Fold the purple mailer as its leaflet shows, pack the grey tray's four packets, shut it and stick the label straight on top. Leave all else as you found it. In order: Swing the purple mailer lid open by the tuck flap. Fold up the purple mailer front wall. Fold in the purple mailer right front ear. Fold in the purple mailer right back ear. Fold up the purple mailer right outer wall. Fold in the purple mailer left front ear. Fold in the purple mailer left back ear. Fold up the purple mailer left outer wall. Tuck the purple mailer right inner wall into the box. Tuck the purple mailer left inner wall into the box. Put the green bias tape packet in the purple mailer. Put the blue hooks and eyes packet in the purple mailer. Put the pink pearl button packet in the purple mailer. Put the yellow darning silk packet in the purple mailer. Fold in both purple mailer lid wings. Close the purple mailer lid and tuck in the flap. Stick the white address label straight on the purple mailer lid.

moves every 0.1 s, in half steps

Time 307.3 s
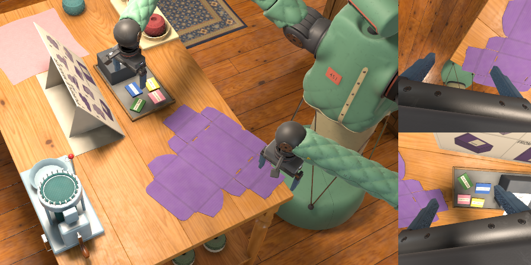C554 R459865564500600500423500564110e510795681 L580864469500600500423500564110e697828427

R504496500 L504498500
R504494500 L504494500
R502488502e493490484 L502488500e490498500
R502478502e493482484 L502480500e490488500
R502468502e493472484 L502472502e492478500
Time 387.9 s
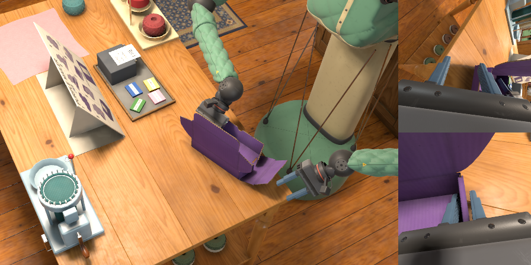C554 R518905531447566446421487560021e522878684 L590893474421560484441435548054e748810471

R500536502
hold
hold
hold
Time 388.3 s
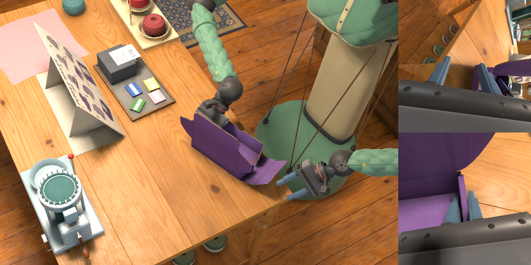C554 R519906531448567447421487560014e522878684 L590894474421560484441435548054e748810471

hold
hold
hold
hold
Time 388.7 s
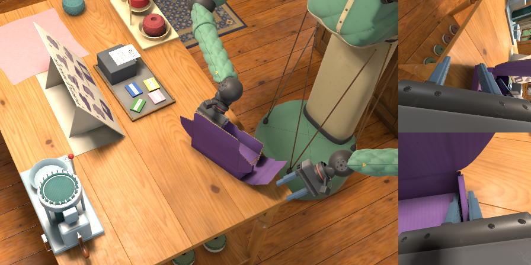C554 R519906531448567447421487560014e522878684 L590894474421560484441435548054e748811471

hold
hold
hold
hold
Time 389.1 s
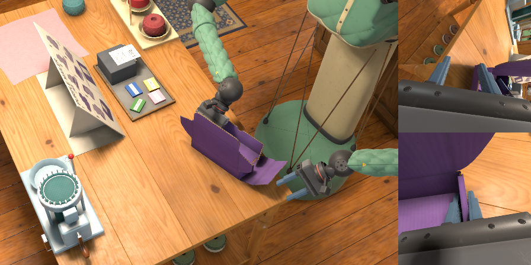C554 R519906531448567447421487560014e522878684 L590894474421560484441435548054e748811471

hold
hold
R498522502 L504486508490514488497e494490496
R498516502 L506474512481530479500e494474492
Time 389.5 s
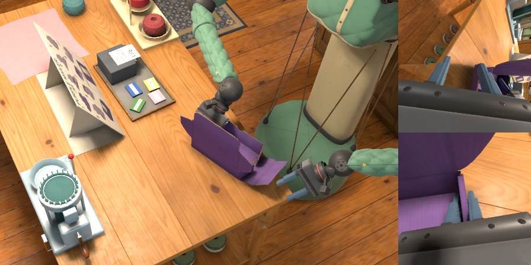C554 R519906531448568448421487560014e522878683 L590893474423562485441438551054e748810471

R500508504 L509466514477540473500e490462488
R500498504 L509464516475544473500e485460487
R500492506 L509464520473546471494
R500490504492502510493 L505464524473550469500
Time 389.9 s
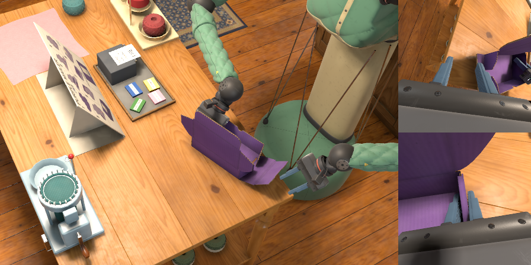C554 R519905532448567447422487561015e522878684 L592887476431573494449458575045e747802469

R500494504494502508493 L499464530471556469500
R498498502496500506493 L487470536473560473500
L477482541475562475497
L466490547479564479500
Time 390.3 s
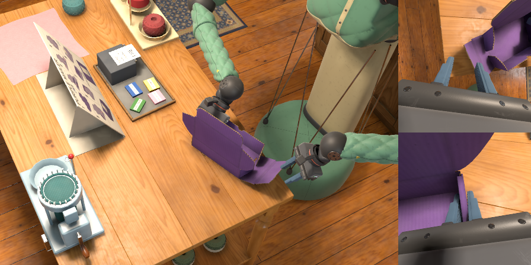C554 R519904532448565445422489561012e523879685 L590881483450586504484486598042e738800465

L456494552483568481500
L452496556483568483500e397506474
L452498558483568485500
L450504558485568485500
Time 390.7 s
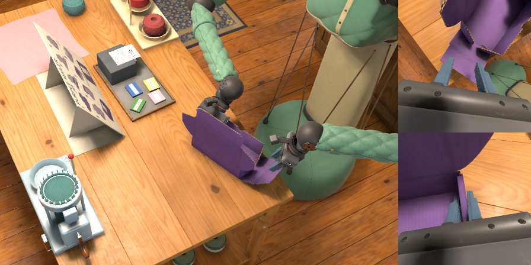C554 R519904532448566445421489561012e523879685 L580880494466593514532497595042e719801460

L452514556487564486524
L456536550492546492500
L467558535498524498500
L485548521
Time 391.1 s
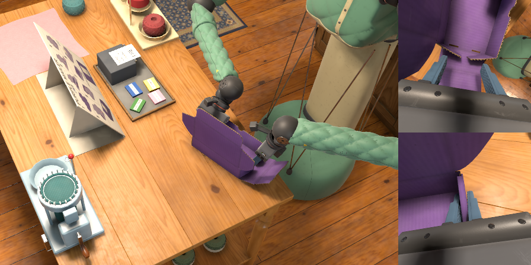C554 R519904532448566445421490561012e523879685 L571888504478596519562499579066e701806459

L496518508500502502500
hold
R498502504
hold
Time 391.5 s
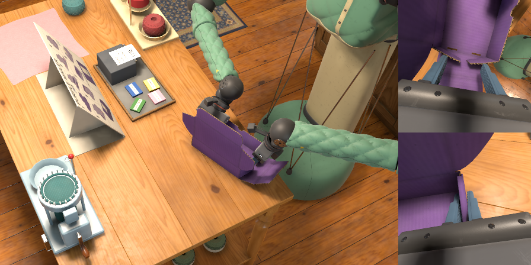C554 R519904532448565445422489561012e523879686 L570891504477595519563499578066e700807459

hold
hold
hold
R496502502500502510510
R496502502500502510506
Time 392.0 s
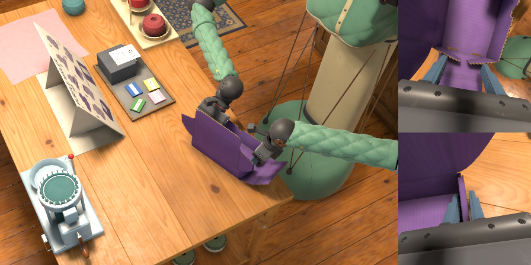C554 R519904532448565445422489561018e523879686 L570891504477595519562499578066e700807459

hold
hold
R500502502
hold
hold
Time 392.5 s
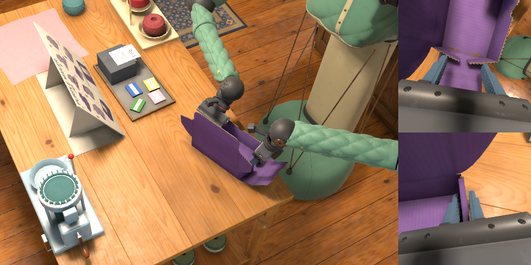C554 R519904532446564446422486561018e523879685 L570891504477595519562499578066e700807459

R502502504
R502504506
hold
R502504506
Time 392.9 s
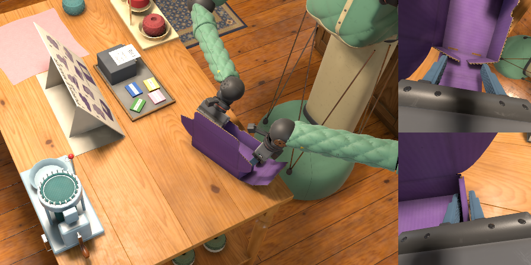C554 R519904532446565446422486561018e523879685 L570891504477595519562499578066e700807459

hold
hold
L500516506498502500497e484506501
L498534510e480512501
L498536510498502502500
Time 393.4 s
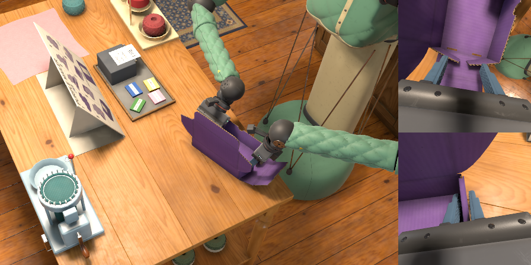C554 R519904532446565446422486562018e523879685 L570894505477596519563500578063e699808459

L498526506498500502490
L496516506
L492514510500500498492
L489516514
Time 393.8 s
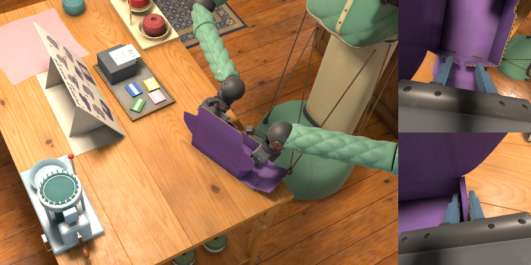C554 R519904532446564446422486561018e523879685 L569897506477595518563501577044e697809459

R500504504 L487514515
R502512506498502502500
R504522508498504502500
hold
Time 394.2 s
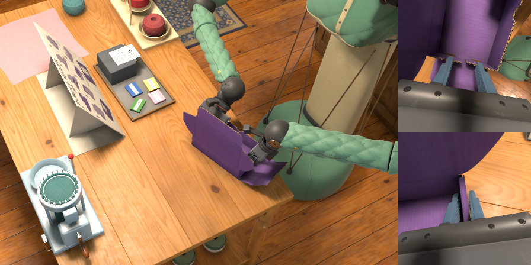C554 R519905533445565447423486562018e524880685 L567897507477595518563501577044e695810459

R504518508
hold
hold
R502508506 L500476504
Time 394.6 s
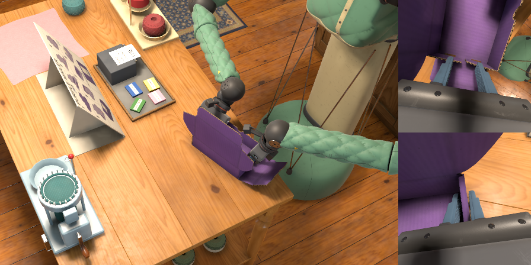C554 R519906533446567448423486562018e523880684 L567897507476595519563501577044e695810459

R502504506492500504500 L502438502498500496481
R504502504484502495500e511508518 L506408498492498488500e486456493
R506502506475504485490 L516404487487492484500e484448493
R506502506480504489500 L535428467496470492500
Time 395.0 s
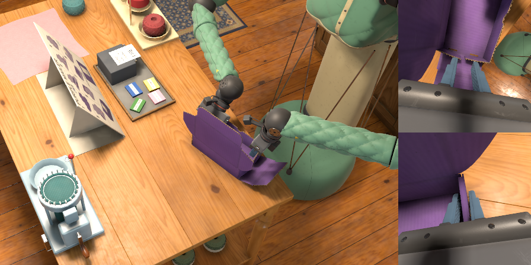C554 R520905533450567445423496564017e524880687 L568882506482598513561500579025e695802458

R504502504488502498500 L556466446506446508505
L568488431515436517500
R504504500 L565496430517434521510
R502504502494500504497 L562498434517434523500
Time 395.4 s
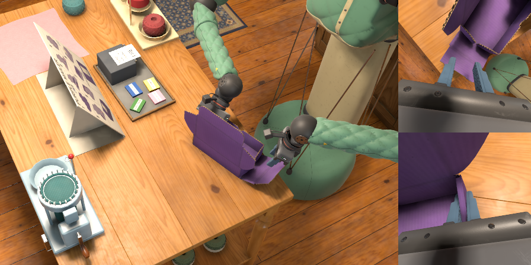C554 R520905533452566443424499564009e525881688 L581878493468594511523497597035e719800460

L560500436517432525505
L550506444519434525500e597490526
L542516448523434525505e577494525
L525530463525438529500e553504520
